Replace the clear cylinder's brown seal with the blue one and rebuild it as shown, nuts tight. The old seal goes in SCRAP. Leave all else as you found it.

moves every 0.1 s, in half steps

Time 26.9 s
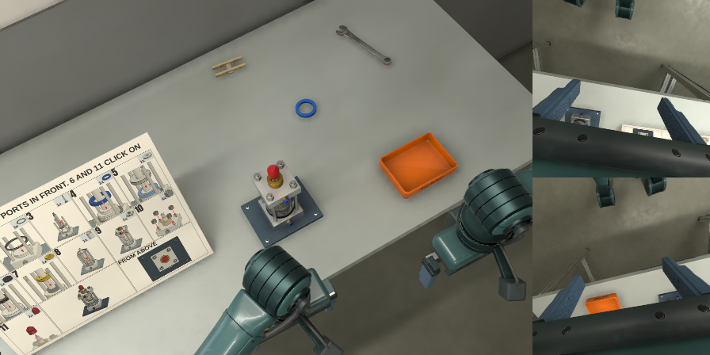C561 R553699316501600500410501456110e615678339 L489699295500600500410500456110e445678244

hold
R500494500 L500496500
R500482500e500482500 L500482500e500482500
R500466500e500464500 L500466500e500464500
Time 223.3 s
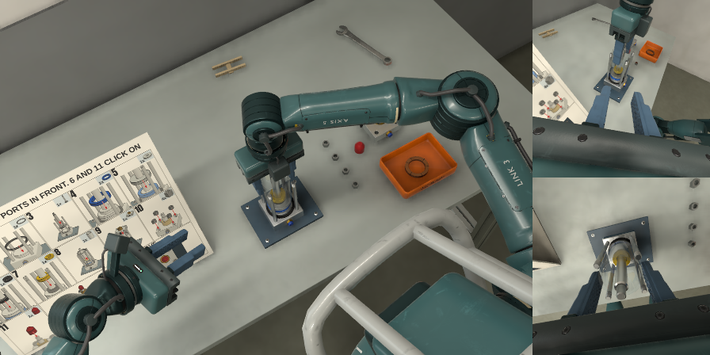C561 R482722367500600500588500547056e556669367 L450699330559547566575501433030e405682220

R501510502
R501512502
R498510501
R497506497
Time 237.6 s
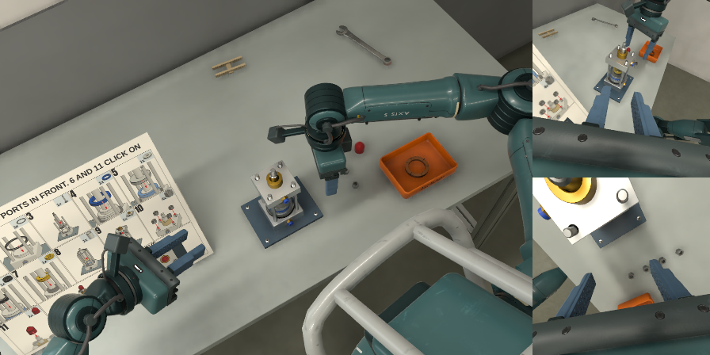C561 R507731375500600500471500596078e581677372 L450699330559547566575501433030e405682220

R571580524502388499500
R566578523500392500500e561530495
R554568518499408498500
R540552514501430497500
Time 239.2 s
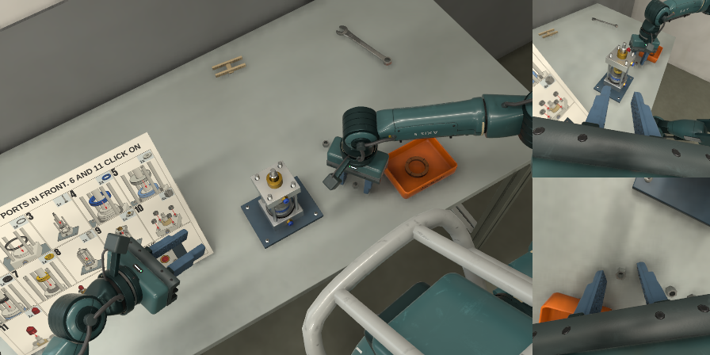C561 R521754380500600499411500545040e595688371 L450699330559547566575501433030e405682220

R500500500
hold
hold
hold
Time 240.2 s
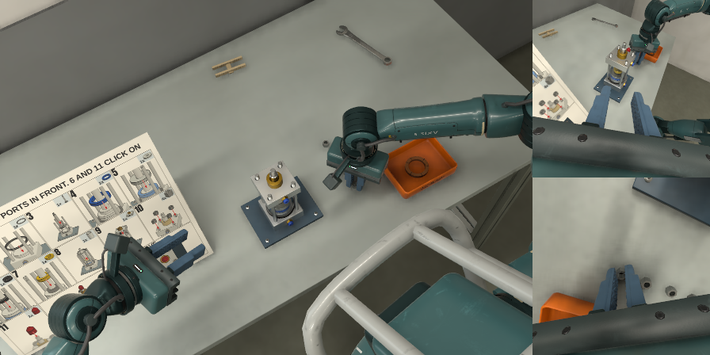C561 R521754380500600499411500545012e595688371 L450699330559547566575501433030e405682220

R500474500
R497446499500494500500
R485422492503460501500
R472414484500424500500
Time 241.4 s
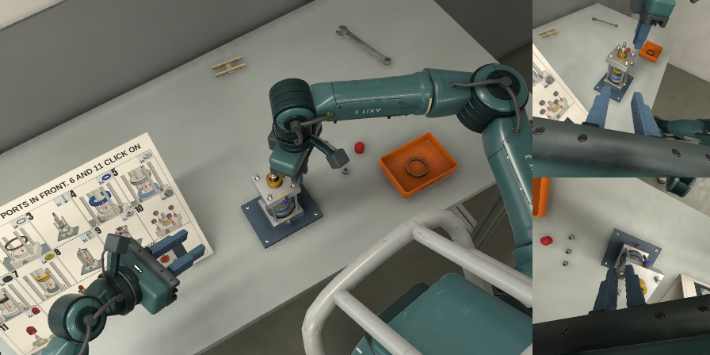C561 R492714365501600500462500408012e567670370 L450699330559547566575501433030e405682220

R475508487501462502500
hold
R500502500
hold
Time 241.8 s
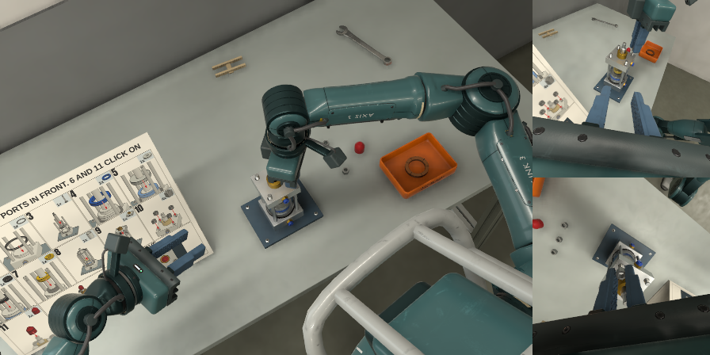C561 R490715364500600500472500404012e564671370 L450699330559547566575501433030e405682220

hold
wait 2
R500504500
R498508501
R498512501
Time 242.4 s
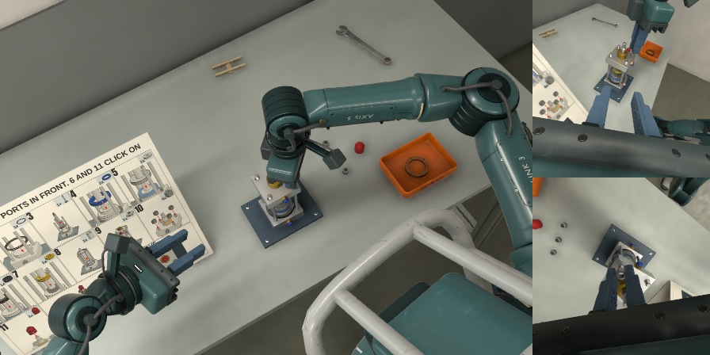C561 R490716364500600500472500404012e564671370 L450699330559547566575501433030e405682220

R500512500
R500512500
R500514500
R500512500
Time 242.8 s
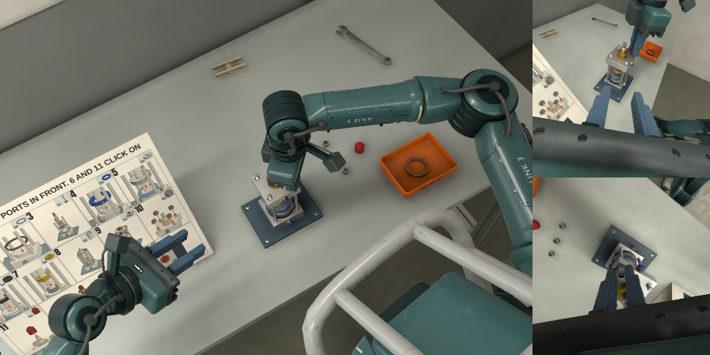C561 R490719364500600500472500404012e564673370 L450699330559547566575501433030e405682220

R500506500500500500500
hold
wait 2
R498502501500508500500
R498502501500548500500
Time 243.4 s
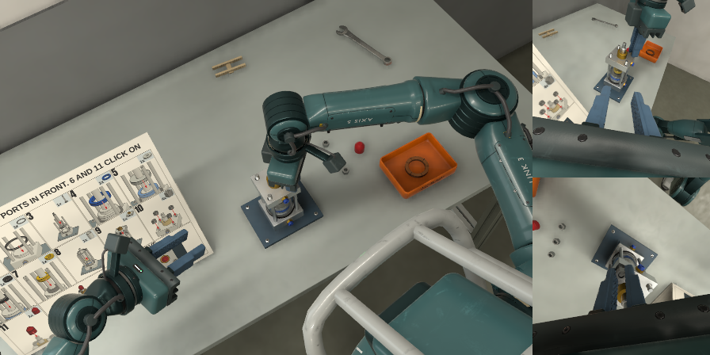C561 R490719364500600500470500405012e564673370 L450699330559547566575501433030e405682220

R498502501500592500500
R498502501500616500500e504488499
R498502501498622501500
R500502500498622501500
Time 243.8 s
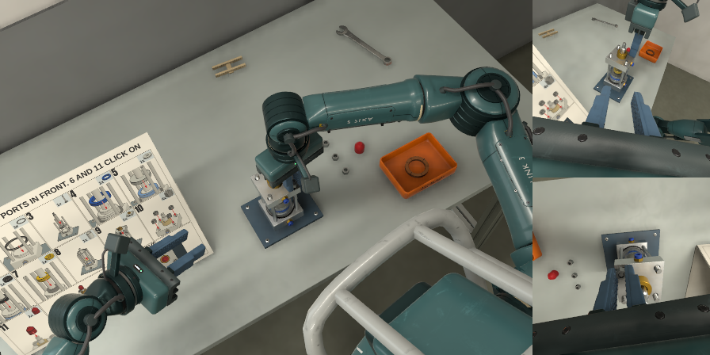C561 R490719364500600500414500450012e564671370 L450699330559547566575501433030e405682220

R501502502498622501500
R500502500498622501500
R500502500498622501500
R500502500498622501500
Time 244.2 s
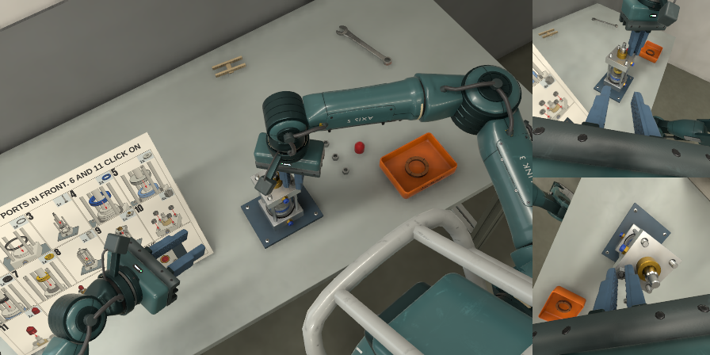C561 R490719364500600500403500523012e565670370 L450699330559547566575501433030e405682220

R500502500498622501500e499486498
R501502502500620500500
R500502500500620500500
R500502500498622501500
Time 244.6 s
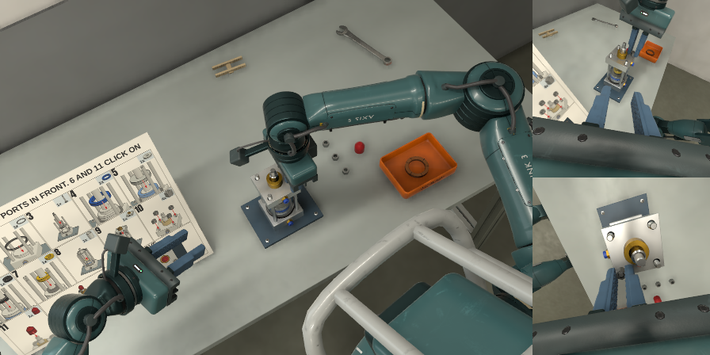C561 R490719364500600500465500594012e565667370 L450699330559547566575501433030e405682220

R500502500498622501500
R500502500498622501500
R500500500500620500500e499484496
R500500500498622501500
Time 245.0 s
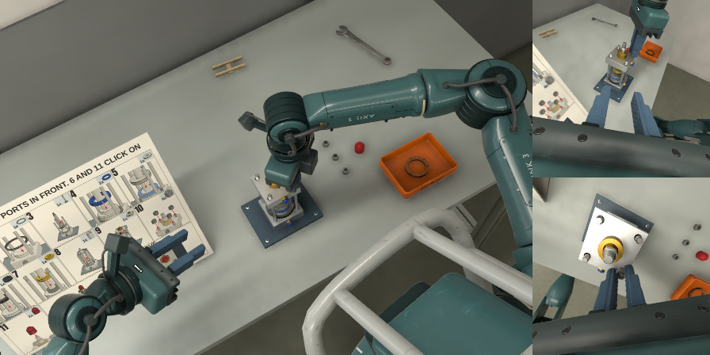C561 R490719364499600500540500592012e565665369 L450699330559547566575501433030e405682220

R500500500498622501500
R500500500498620501500
R500500500497620499500e498480494
R500500500497622499500
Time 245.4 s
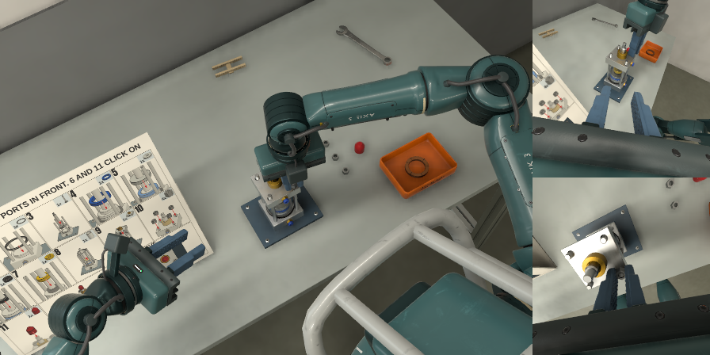C561 R490719364500600500598500519012e565662368 L450699330559547566575501433030e405682220

R500500500498622501500
R500500500500622500500
R498500501500622500500
R498500501498620501500
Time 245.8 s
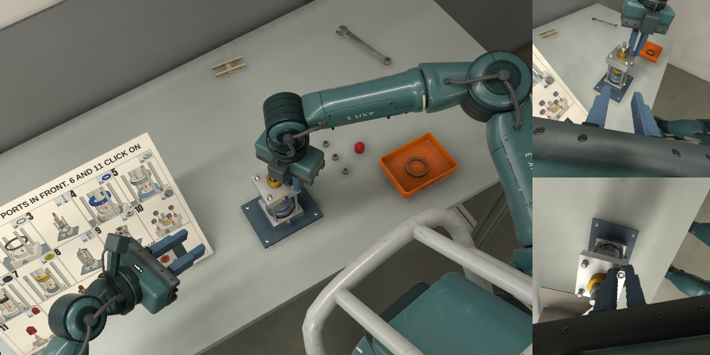C561 R490719364500600500577500437012e565658367 L450699330559547566575501433030e405682220

R498500501498614501500
R498500501500574500500
R498500501500530500500
hold
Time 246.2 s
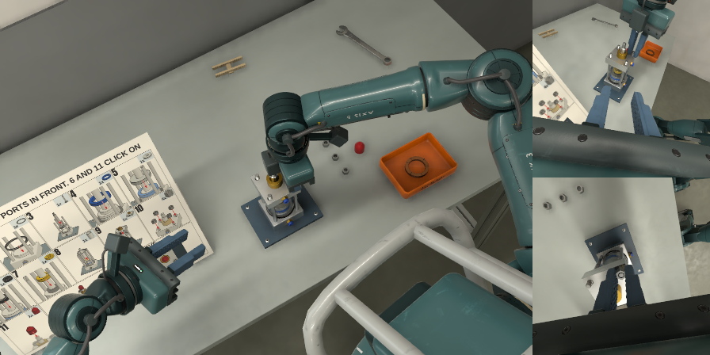C561 R490719364500600500533500406012e565656366 L450699330559547566575501433030e405682220

hold
R498500501500500500514
R498500501500500500506
R500500500
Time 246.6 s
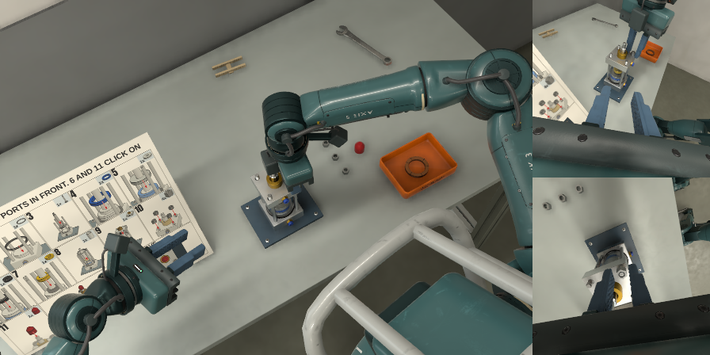C561 R490719364500600500532500405019e564656366 L450699330559547566575501433030e405682220

hold
R502498499500496500500
R500486500500490500500
R500476500500476500500
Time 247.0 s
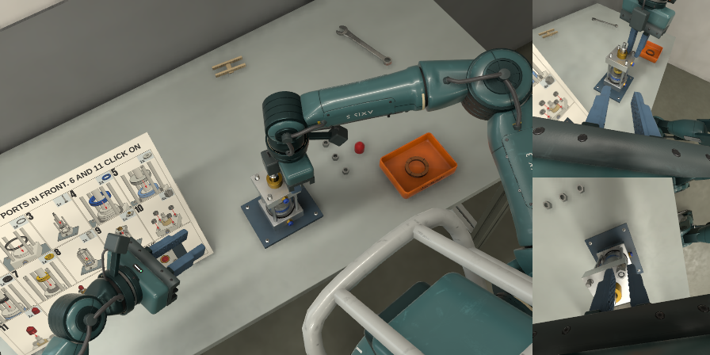C561 R490718364500600500535500406018e565656366 L450699330559547566575501433030e405682220

R500482500500440500500
R500494500500406500500
R501500502502390499500
R500500500503388501500
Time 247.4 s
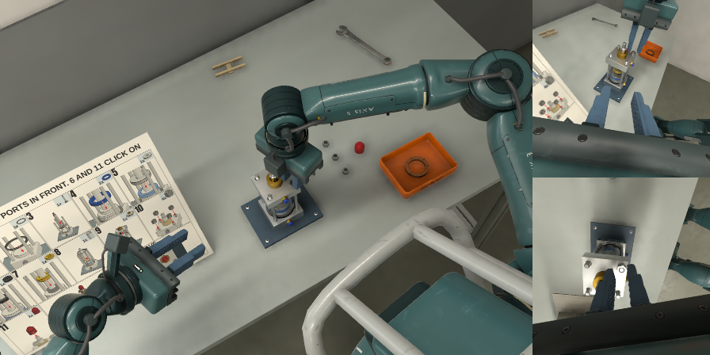C561 R490716364500600500581500441018e565658367 L450699330559547566575501433030e405682220

R500500500500386500500e501510504
R500502500500384500500
R500500500502384499500
R500500500502384499500
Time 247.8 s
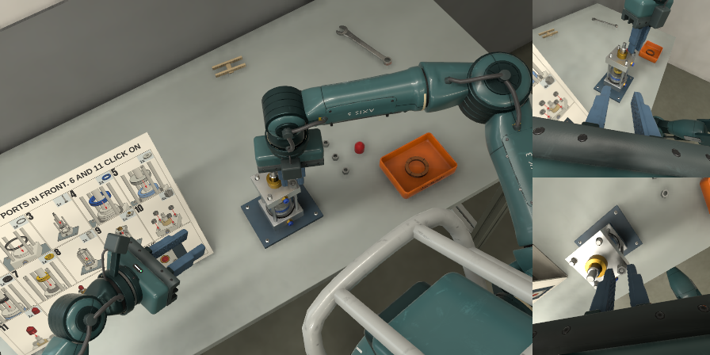C561 R490716364500600500598500519018e565661368 L450699330559547566575501433030e405681220

R500500500502386499500
R500502500500386500500
R500500500500386500500
R500500500500384500500
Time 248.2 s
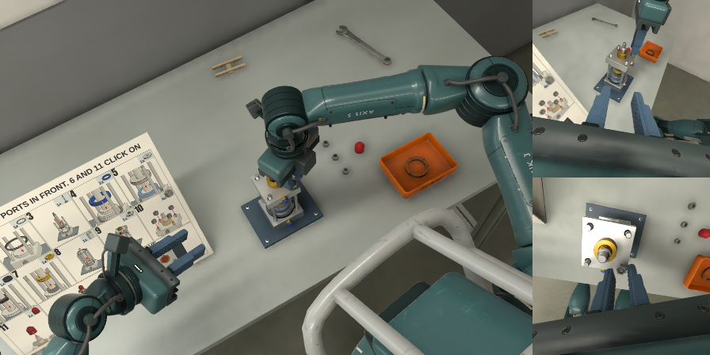C561 R490716364500600500553500585018e565664369 L450699330559547566575501433030e405681220

R500500500502386499500
R500500500500386500500
R500500500500386500500
R500500500500386500500e498506501
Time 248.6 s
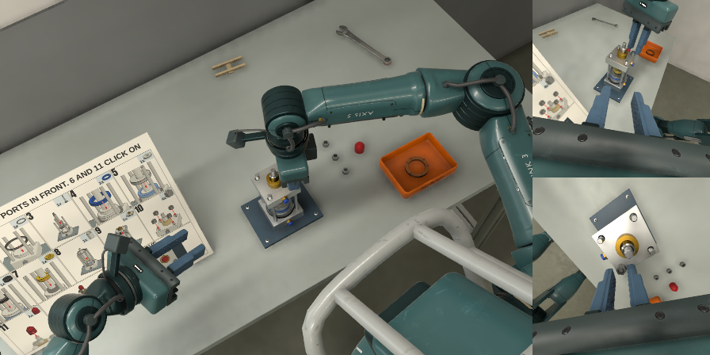C561 R490716364500600500474500597018e565667369 L450699330559547566575501433030e405681220

R500500500502384499500
R500500500501384502500
R500500500500386500500
R500500500500386500500
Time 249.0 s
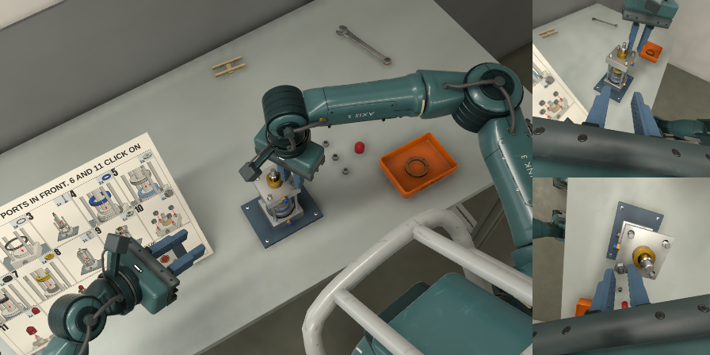C561 R490716364500600500412500547018e565669370 L450699330559547566575501433030e405682220

R499500498502386499500
R500500500502386499500
R500502500500386500500
R500502500500390500500
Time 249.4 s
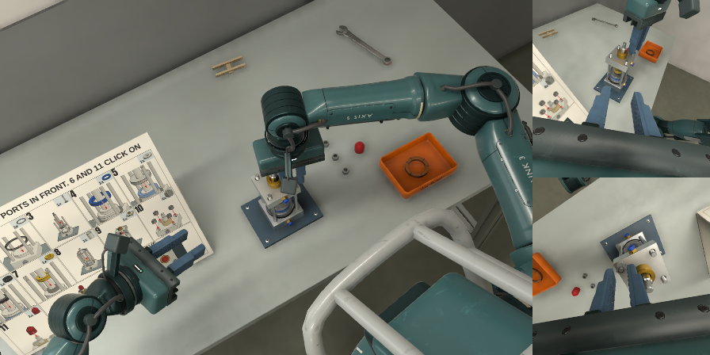C561 R490716364500600500403500477018e564671370 L450699330559547566575501433030e405682220

R500512500500408500500e503506501
R500522500502430499500
R500520500500462500500
R500508500500486500500
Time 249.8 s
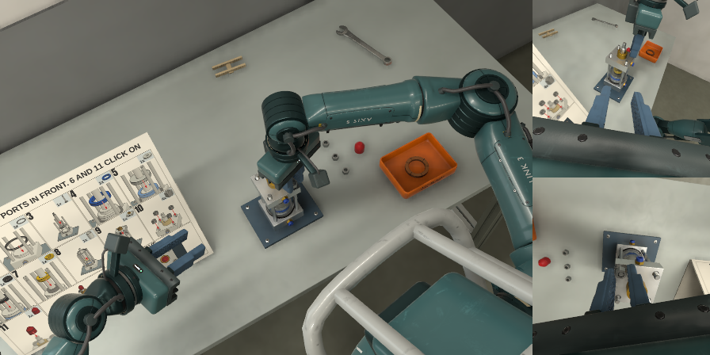C561 R490719364500600500434500425018e564673370 L450699330559547566575501433030e405682220

hold
hold
R500500500500500500482
hold
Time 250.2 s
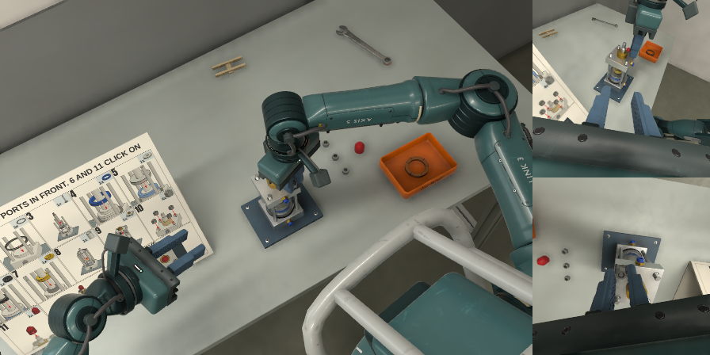C561 R490719364500600500435500424017e564673370 L450699330559547566575501433030e405682220

hold
hold
R500500500500508500500
R500500500500548500500
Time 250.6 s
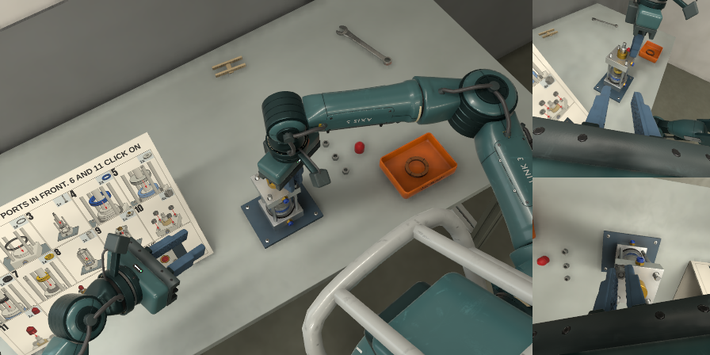C561 R490719364500600500434500425012e564673370 L450699330559547566575501433030e405682220

R500500500500594500500
R500500500500618500500
R500500500498620501500
R500500500498620501500
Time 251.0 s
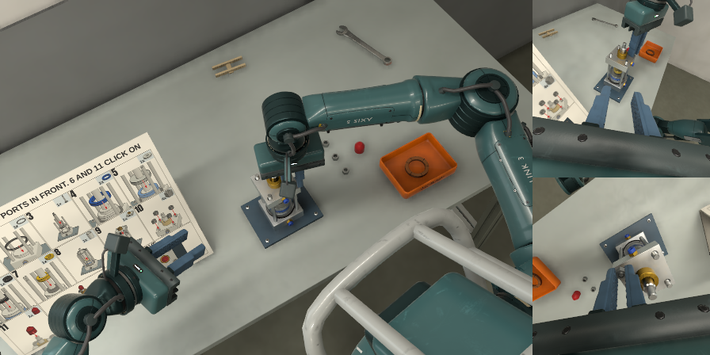C561 R490719364500600500400500490012e564672370 L450699330559547566575501433030e405682220

R500500500498622501500
R500500500500622500500e504488499
R500500500500622500500
R500500500500622500500
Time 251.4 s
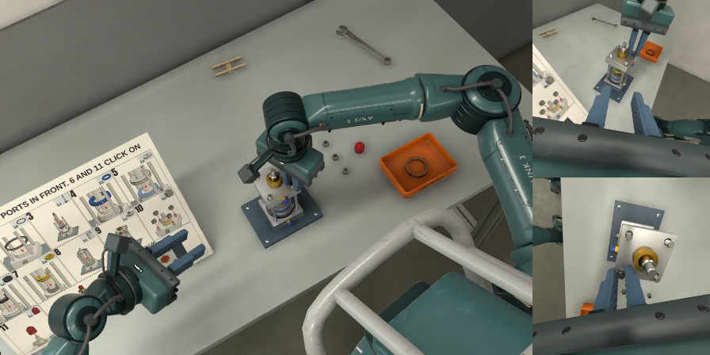C561 R490719364500600500428500570012e565670370 L450699330559547566575501433030e405682220

R498500501498622501500
R498500501498620501500
R498500501500622500500e503484497
R498500501500622500500
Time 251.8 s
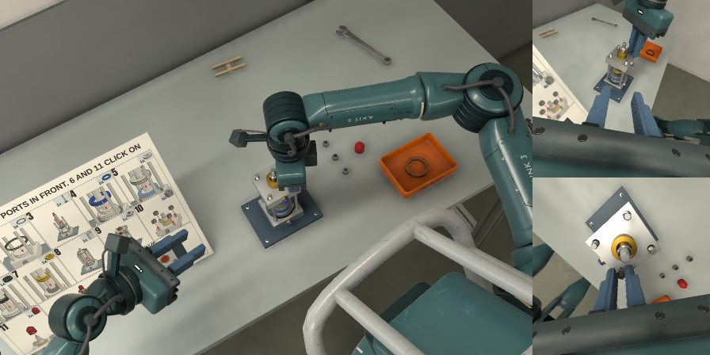C561 R490719364500600500497500600012e565668370 L450699330559547566575501433030e405682220

R498500501500622500500
R498500501500622500500
R498500501500622500500
R498500501498622501500
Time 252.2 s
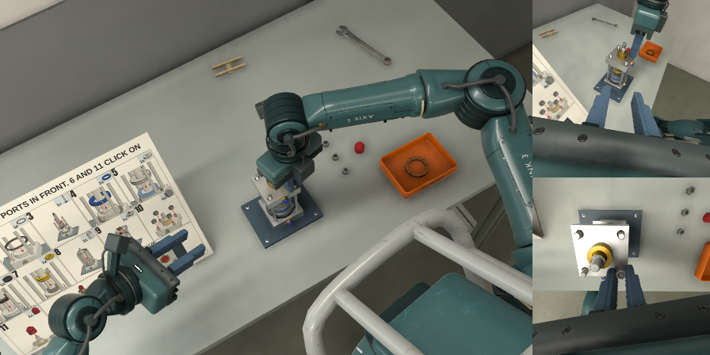C561 R490719364500600500575500567012e565666369 L450699330559547566575501433030e405682220

R499500503498622501500
R499500503500622500500
R499500503500622500500e498478494
R499500503500620500500
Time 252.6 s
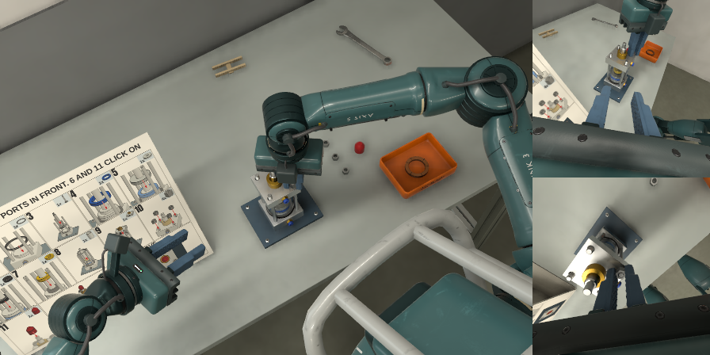C561 R490720364500600500597500475012e565663368 L450699330559547566575501433030e405682220

R501500502500622500500
R501500502500622500500
R501500502500614500500
R501500502500574500500
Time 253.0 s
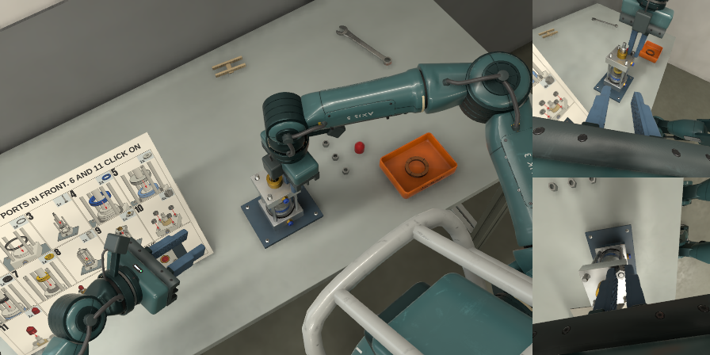C561 R490720364500600500545500411012e565659367 L450699330559547566575501433030e405682220

R501500502500530500500
hold
hold
R501500502500498500515
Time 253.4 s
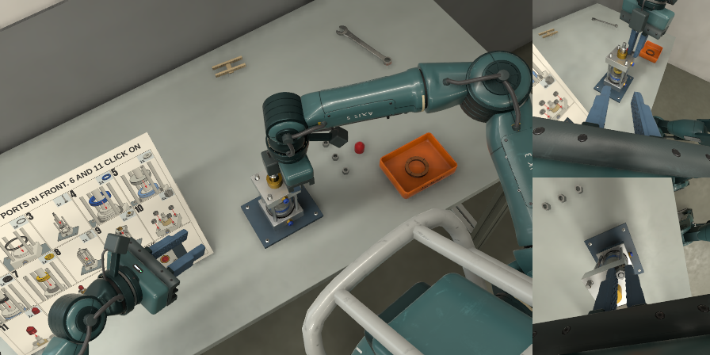C561 R490720364500600500532500405012e565659367 L450699330559547566575501433030e405682220

R501500502500498500506
R500500500
hold
R499498498500498500500
